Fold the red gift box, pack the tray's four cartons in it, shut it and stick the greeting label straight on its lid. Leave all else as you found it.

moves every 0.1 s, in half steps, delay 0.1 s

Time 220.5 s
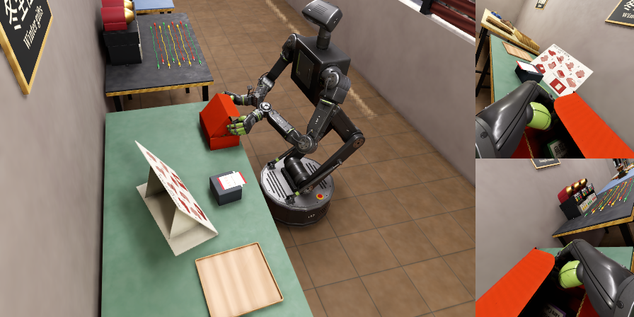C543 R483769642418524448444486582000t516539624i521555627m504552625r488549621l473549610e556781716 L501770590403524491494513599000t516462624i522446627m504450625r488452621l473451609e595775567

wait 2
Rt497506498i500493498m500498499
Rt499502499i500498499m500499499
Rt500499500i500501500m500501500r500501500l500501500
Rt500497500i500503500m500503500r500504500l500503500
Rt500495500i500505500m500505500r500506500l500505500
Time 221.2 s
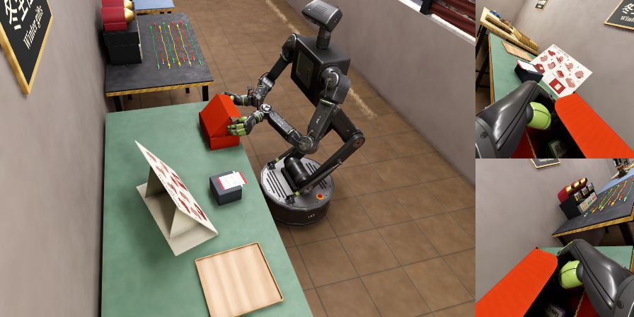C543 R483769642418524447444486581002t516538624i521557627m504553625r488550621l473550610e556781716 L501770590403523491494513599000t516462624i522446627m504450625r488452621l473451609e596776566

Rt500490501i500514500m500513500r500514501l499516501
Rt499493500i499511498m501512499l499512500 Lt498491496i498512495
Ri499506497m501511499r500509501l500507499
Ri500498499l500505499
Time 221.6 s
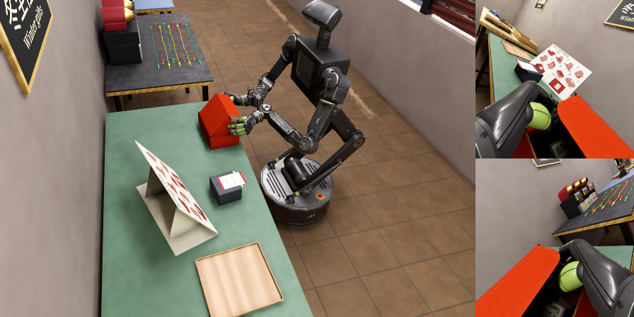C543 R483769641419524447443486581024t515529624i521570626m504567625r488563621l472564610e556781716 L501770590403523492495513599000t515463624i521448626m504450625r488452621l473451609e596776566

Rt500499500i500496500m500500501
Ri500495501m500496501
Ri500495500
hold
